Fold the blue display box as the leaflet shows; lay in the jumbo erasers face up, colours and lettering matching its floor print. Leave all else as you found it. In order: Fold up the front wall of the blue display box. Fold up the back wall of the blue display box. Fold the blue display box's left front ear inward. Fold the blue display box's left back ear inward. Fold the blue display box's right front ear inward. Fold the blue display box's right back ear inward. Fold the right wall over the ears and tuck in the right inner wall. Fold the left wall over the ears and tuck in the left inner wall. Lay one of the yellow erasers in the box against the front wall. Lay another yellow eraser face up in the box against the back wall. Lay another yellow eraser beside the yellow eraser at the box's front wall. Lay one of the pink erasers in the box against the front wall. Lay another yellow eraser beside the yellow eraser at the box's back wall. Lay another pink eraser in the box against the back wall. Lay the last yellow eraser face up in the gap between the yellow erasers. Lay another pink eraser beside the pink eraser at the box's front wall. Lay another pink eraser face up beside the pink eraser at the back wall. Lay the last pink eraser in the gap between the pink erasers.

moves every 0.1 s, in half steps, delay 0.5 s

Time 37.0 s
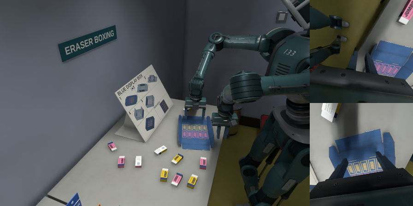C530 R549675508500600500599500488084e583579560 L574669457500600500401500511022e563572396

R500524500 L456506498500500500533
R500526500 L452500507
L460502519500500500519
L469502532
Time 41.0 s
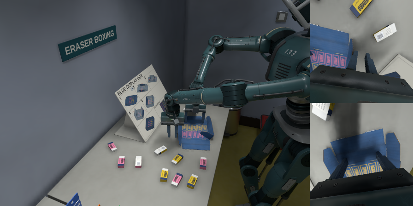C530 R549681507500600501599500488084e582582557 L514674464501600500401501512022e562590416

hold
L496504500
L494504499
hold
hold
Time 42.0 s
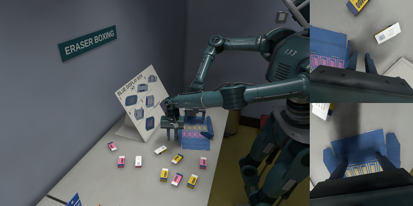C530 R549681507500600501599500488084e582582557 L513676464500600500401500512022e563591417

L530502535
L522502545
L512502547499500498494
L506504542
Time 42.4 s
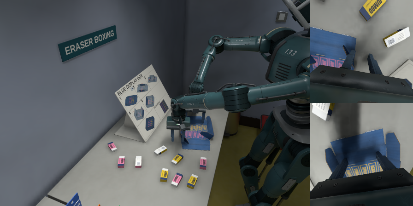C530 R549681507500600501599500488084e582582557 L522676463500600501401499512049e562588409

L502504537500500500468
L501502531
L501502523500500500460
L498504516
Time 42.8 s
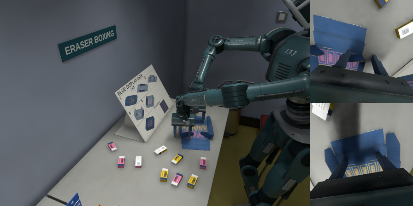C530 R549681507500600501599500488084e582582557 L528676472500600500401500512060e562588414

L497504509
hold
hold
hold
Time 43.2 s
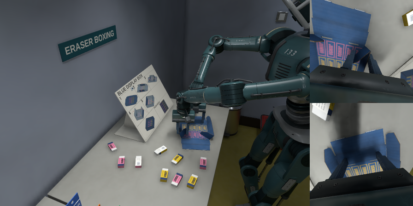C530 R549681507500600501599500488084e582582557 L528676479500600500401500511029e563589420

L499502498499500498531
L495502492
L489500483502500499540
L489492476502500499533
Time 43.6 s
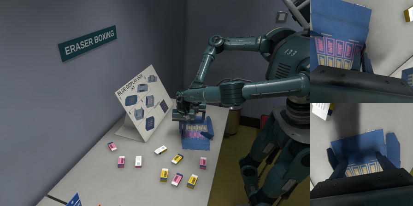C530 R549681507500600501599500488084e582582557 L528676480500600500401499512007e563589421

L496480476e494474473
L499460487e493464478
R500522500500500500476 L503444491500500500540e494456476
R500500500 L534456471
R503472501500500500460 L563484447
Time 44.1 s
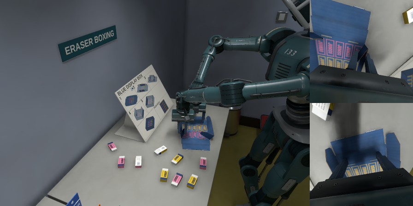C530 R549681507500600501599500488084e582582557 L527676477500600501401500512031e562589418

R507440500498500501460 L573510440
R522426500498498501460 L565526453
R559450502500500500467e516456528 L539544472499500498500e502512484
R595482503e519468529 L512550490
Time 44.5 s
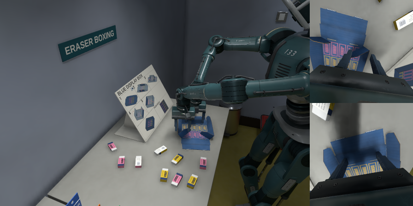C530 R549681507500600501599500488078e582582557 L529666474500600501401499512063e561580410

R610498505e522488534 L502534499
R609502506e525514539
R581508504e519522529
R549516502e509520513
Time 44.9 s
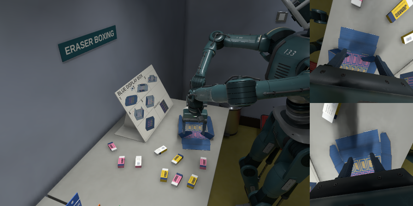C530 R553669507499600500599501488041e585573563 L543669463500600501401500512084e562579399

R522512500e502512503
hold
hold
hold
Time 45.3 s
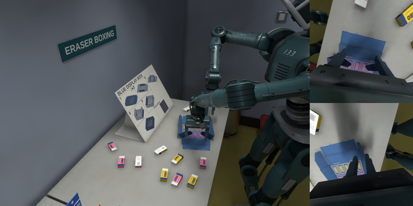C530 R573668508499600500599501488022e589572569 L543675462500600501401500512084e562581400

hold
hold
hold
L501498502
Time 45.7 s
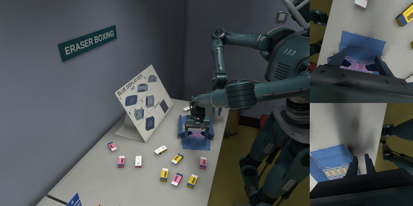C530 R580670508500600500599500488022e590575571 L543675462500600500401500512084e562581400

hold
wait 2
R500516500 L503516501
R502530499 L504532502
R502534499 L502534503
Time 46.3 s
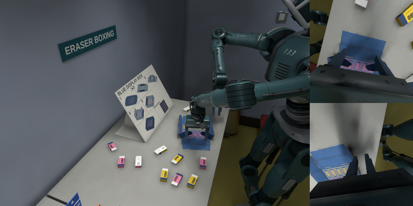C530 R580670508500600500599500488022e590575571 L544674462500600500401500512084e562580400

R497530499500500500518 L501526502
R478518507 L500522500
R458506513500500500534 L502524499
R451502505 L502526499
R457502492500500500520
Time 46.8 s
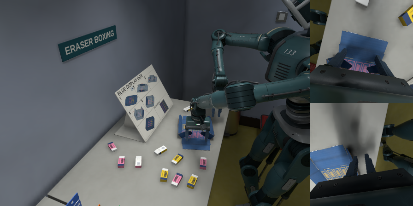C530 R580674508500600500599500488022e589578570 L544679463500600500401500512084e562584402

R463502476
R465500465
R473500458e477504460
R483502456500500500494e477504458
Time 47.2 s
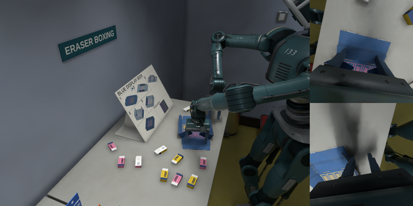C530 R574677510500600501599500488047e589580569 L544680463500600501401500512084e562585402

R489500457e483506466
R493500464499500498470e486502471
R494502473e489504476
R493502478500500500460
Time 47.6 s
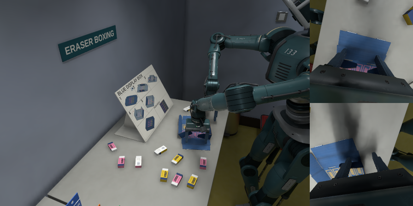C530 R567677504500600501599501488062e585581562 L544680463500600500401500512084e562585402

R495502484
hold
hold
R497502499
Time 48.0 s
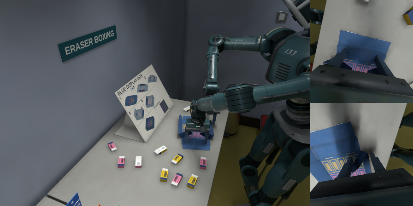C530 R566677496500600501599500488043e581582556 L544680463500600500401500512084e562585402

R502502499
R503502501499500498531
R507500507
R511498517501498497540
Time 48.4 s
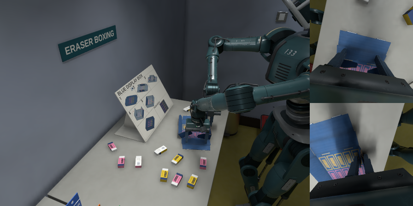C530 R565677493499600501599501488009e581582554 L544680463500600500401500512084e562585402

R504492524499500498534
R496482524499500498500
R496464517
R492450510
